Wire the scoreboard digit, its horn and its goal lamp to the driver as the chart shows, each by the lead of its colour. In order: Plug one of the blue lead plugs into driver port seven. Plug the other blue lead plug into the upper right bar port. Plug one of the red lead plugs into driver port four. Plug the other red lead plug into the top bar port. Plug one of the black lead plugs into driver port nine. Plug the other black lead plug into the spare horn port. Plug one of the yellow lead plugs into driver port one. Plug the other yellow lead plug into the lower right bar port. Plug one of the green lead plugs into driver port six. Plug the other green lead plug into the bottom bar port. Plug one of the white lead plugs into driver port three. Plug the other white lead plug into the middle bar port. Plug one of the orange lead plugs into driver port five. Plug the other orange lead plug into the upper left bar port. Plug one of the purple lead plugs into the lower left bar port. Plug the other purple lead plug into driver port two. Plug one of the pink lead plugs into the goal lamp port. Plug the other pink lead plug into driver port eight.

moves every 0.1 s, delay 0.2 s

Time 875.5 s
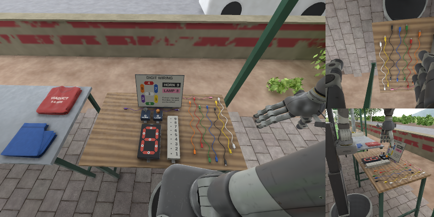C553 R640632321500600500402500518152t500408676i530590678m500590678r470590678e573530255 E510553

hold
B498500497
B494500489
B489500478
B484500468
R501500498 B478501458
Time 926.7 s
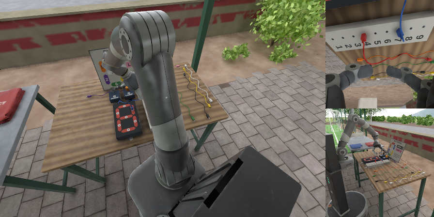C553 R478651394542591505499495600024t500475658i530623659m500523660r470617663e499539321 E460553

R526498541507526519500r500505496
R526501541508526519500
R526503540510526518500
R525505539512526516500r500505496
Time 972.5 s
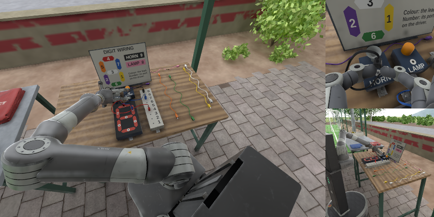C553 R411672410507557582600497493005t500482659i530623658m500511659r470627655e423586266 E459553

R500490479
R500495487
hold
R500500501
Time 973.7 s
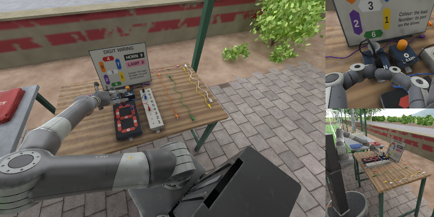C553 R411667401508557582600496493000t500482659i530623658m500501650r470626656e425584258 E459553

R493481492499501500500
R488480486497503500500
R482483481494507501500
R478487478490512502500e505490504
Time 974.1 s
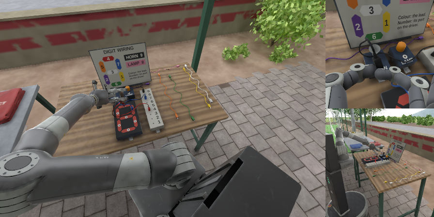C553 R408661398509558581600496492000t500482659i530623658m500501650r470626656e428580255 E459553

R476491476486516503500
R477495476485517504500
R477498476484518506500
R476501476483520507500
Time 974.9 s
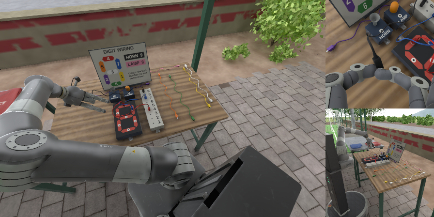C553 R389657376527587541584499446000t500482659i530623658m500501650r470626656e427577272 E460553

R488528488487519513500
R491532491488517513500
R495531494491515512500
R498529496493513510500
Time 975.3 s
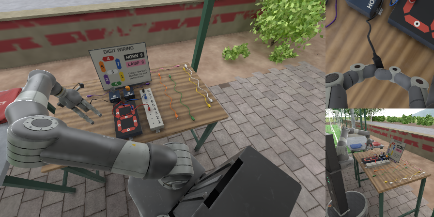C553 R382668369519597515565499424000t500482659i530623658m500501650r470626656e426579281 E459553

R500525498495510508500
R500522500497506506500
R500517500498503504500
R500513499
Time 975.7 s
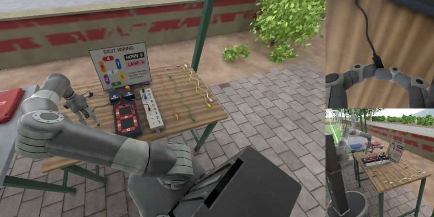C553 R381681367507600504550500414000t500482659i530623658m500501650r470626656e425581284 E459553

R500507500
R500502500
hold
hold
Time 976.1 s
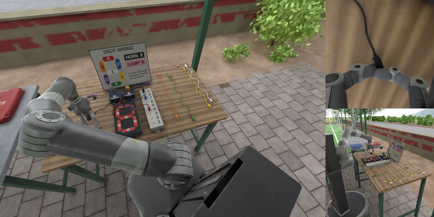C553 R381685367505600502549500413000t500482659i530623658m500501650r470626656e425583285 E459553

hold
R501501500
R501503500
R500505500
R500506500
R500506500
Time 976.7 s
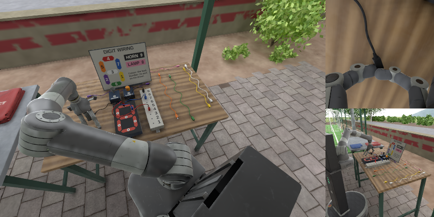C553 R381686367505600502549500413000t500482659i530623658m500501650r470626656e425583285 E459553

R500505500
R500505500
R500505500
R500505500
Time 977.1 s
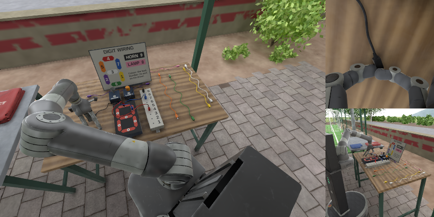C553 R381689367505600502549500413000t500482659i530623658m500501650r470626656e424584285 E459553

R500505500
R500504500
R500502500
hold
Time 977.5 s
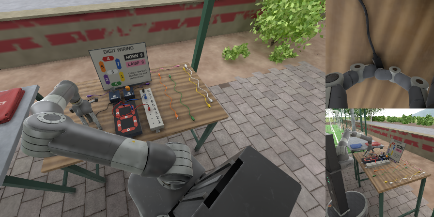C553 R381691367505600502549500413000t500482659i530623658m500501650r470626656e424585286 E459553

hold
hold
hold
Rt500502498i500502498m500499506r500499501
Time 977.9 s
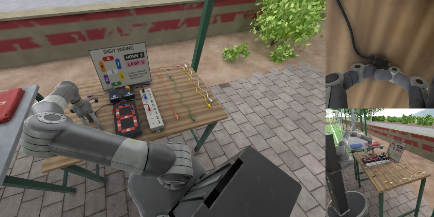C553 R381692367505600502549500413000t500483659i530623658m500499646r470626656e424586286 E459553

Rt500487501m500531523
hold
Rm500533521r500499501
Rm500520510
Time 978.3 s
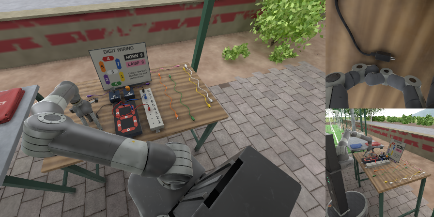C553 R381692367505600502549500413000t500481659i530623659m500494643r470626656e424586286 E459553

hold
hold
hold
hold
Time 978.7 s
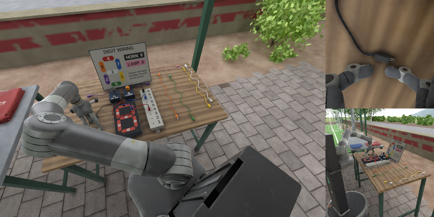C553 R381691367505600502549500413023t500475657i530623659m500522660r470625657e424586286 E459553

hold
R500487500
R500474500500499500500
R500472500501490498500
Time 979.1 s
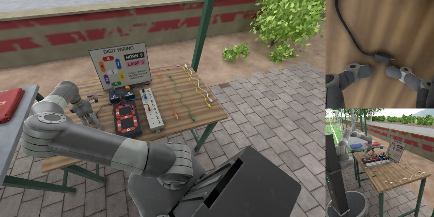C553 R381689367505600502549500413024t500475658i530623659m500523660r470625657e424584285 E459553

R500479501502480496500
R499484501503474496500
R500486501503471496500
R501488500504469495500
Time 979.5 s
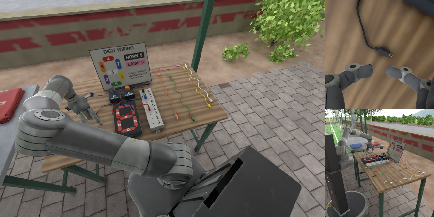C553 R381679367507599507571500429024t500475658i530623659m500523660r470625657e427578284 E460553

R501490500505469496500
R500490500505469497500
R501489501506470497500
R502490502506470498500
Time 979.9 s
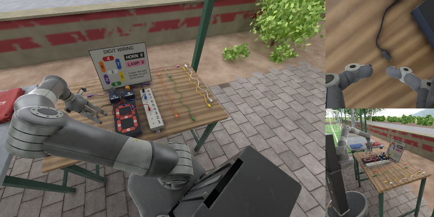C553 R381674368507598518596498471024t500475658i530623659m500523660r470625657e431571281 E460553

R501491501505469499500
R502491502506470500500
R503492502506470501500
R504492502506470501500
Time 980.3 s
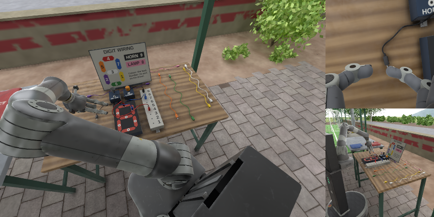C553 R381670368498596528598497518024t500475658i530623659m500523660r470625657e438561279 E459553

R504492504506469502500
R504493505505469503500
R505494506504470503500
R505496506504473503500
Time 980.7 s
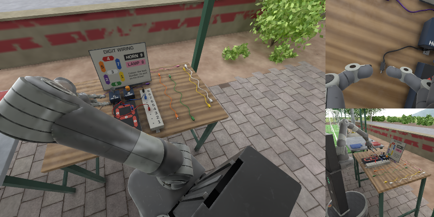C553 R382667370481593532578495562024t500475658i530623659m500523660r470625657e450550285 E459553

R504497506503475504500
R503498506502477504500i500503497e524490529
R504499507502478504500e519494525
R504501506502478504500e517497526
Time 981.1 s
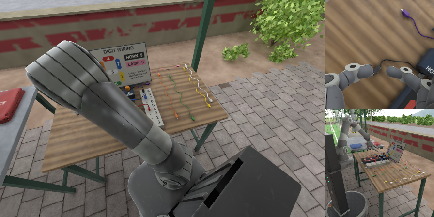C553 R384665373465590526548494587024t500475658i530623659m500523660r470625657e462543297 E460553

R505501507501478504500e518500529
R504502506500478504500
R503503506500478504500
R503505506500475505500
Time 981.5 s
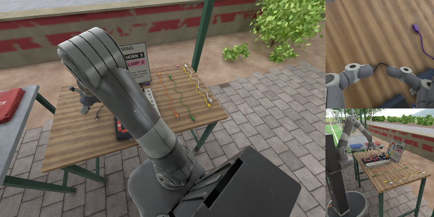C553 R385666375453587514516493598025t500475658i530623659m500523660r470625657e469543309 E459553

R504507505500471506500
R504508505499469507500
R503509503498469506500
R502510502497469506500
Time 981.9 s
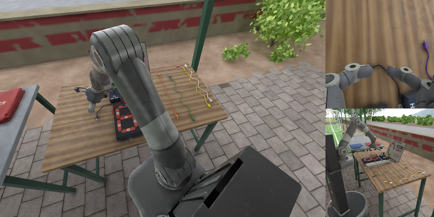C553 R386668377445583493474492596025t500475658i530623659m500523660r470625657e476548326 E459553

R501511501496469506500
R500511501496469505500
R499512501496469505500
R499512500496469504500
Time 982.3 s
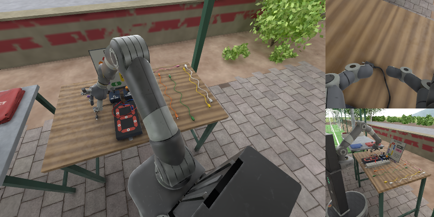C553 R387672376449577463433491574025t500475658i530623659m500523660r470625657e476562342 E459553

R500512499495469503500
R498511498495471503500
R498511497495473502500
R498510496495476501500
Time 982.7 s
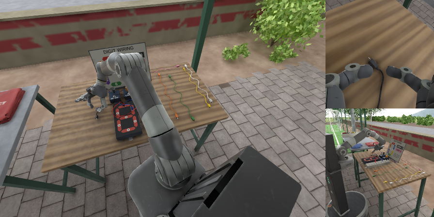C553 R387677376468572438407490536024t500475658i530623659m500523660r470625657e469585353 E459553

R497510496496480501500
R497511495497485501500
R498513493498490500500
R500510494498495499500
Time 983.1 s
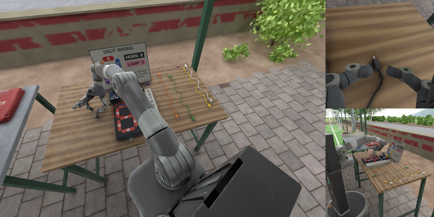C553 R387682374488567427401489506024t500475658i530623659m500523660r470625657e459607355 E459553

R500505497
R500501500500500500500
hold
hold
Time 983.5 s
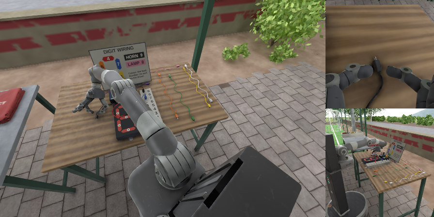C553 R386685373492566426401489501024t500475658i530623659m500523660r470625657e456612354 E459553

R500502498
R500506495
R499509494
R499511494
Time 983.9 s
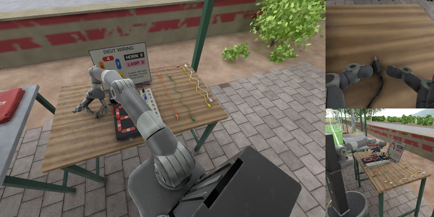C553 R386686372492566426401489502024t500475658i530623659m500523660r470625657e457611354 E459553

R499511496
R500509498
R500506499
hold
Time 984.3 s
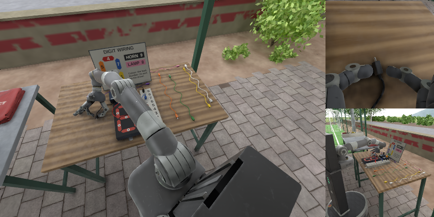C553 R386691370492566426401489502024t500475658i530623659m500523660r470625657e457612354 E459553

Rr500499501
hold
Rt500501500i500502498m500499500r500500499
Rt500505500m500495500r500500499
hold
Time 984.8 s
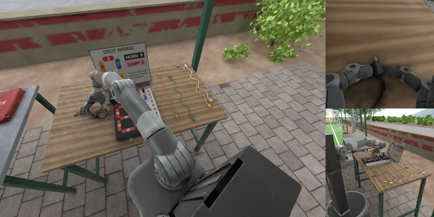C553 R386691370491566426401489502024t500475658i530622659m500523660r470625657e457612354 E459553

Rm500495500r500501499
Rt500503500m500495500
Rt500503500m500495500
Rt500499500m500499500
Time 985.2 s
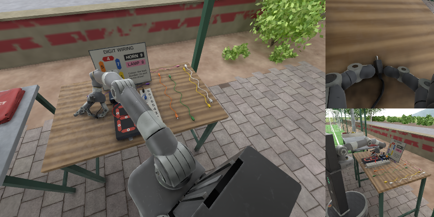C553 R386691370491567426401488502015t500479658i530622660m500517660r470623659e457612354 E459553

Rt500508495i500501499m500486492r500499500
Rt500517489i500497502m500474481r500496503
Rt500522485i500494505m500467474r500492506
Ri500493506m500470477r500491507
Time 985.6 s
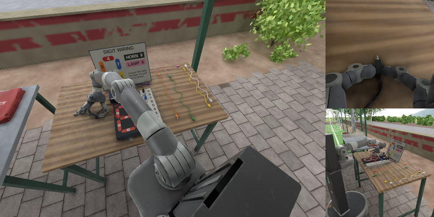C553 R386691370491567426401488502008t500481657i530619662m500512658r470621660e457612354 E459553

Rt500524484i500495504m500467476r500491507
Ri500495503r500492506
Ri500496503
Rr500493505
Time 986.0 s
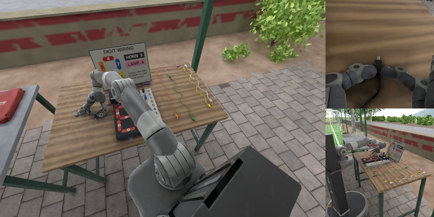C553 R385691370490567426401487502007t500482658i530611668m500512658r470616665e457611354 E459553

Ri500505496r500497503
Ri500510493r500509493
Rr500514488
Rr500514487
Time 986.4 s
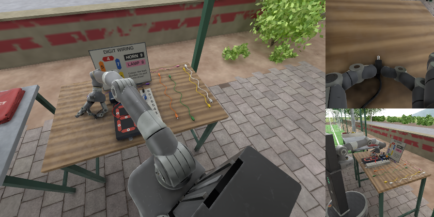C553 R386691370490567426401487502007t500482658i530609670m500512659r470617664e457611355 E459553

Ri500509493r500508492
Ri500509492r500500499
Ri500509492r500495505
Ri500508493r500496504
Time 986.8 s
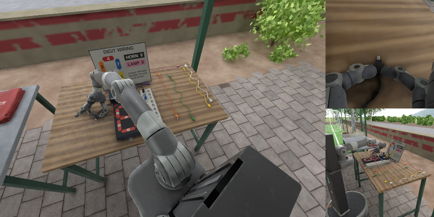C553 R386691370491567426401489502007t500482658i530619662m500512659r470626656e457612354 E459553

Rr500496504
Rr500491507
Rr500489509
hold
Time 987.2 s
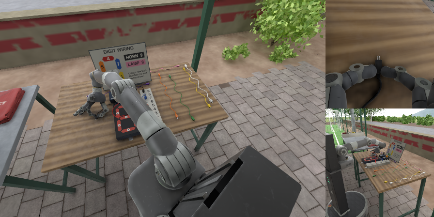C553 R386691370491567426401488502007t500482658i530626656m500512659r470623659e457612354 E459553

hold
R499490506r500491507
R498479512502500498500
R497474514510502498500r500506495
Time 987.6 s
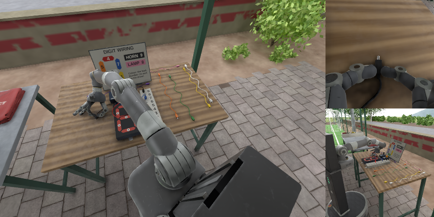C553 R386689371491567426401488502007t500482658i530626656m500512659r470616665e457613354 E459553

R498473514517503499500e513446497
R501471516522504499500e522437496
R502472518526505498500e523434489
R502473517529506497500e518433479
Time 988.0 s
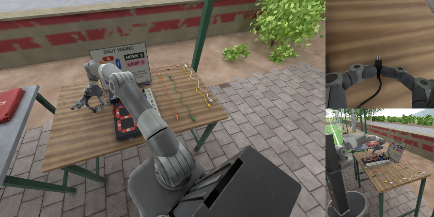C553 R385678378490582444401490503007t500482658i530626656m500512659r470620661e461594353 E459553

R504476517530505497500e513438470
R508480519531505497500
R511485519531505496500
R514488519531505496500
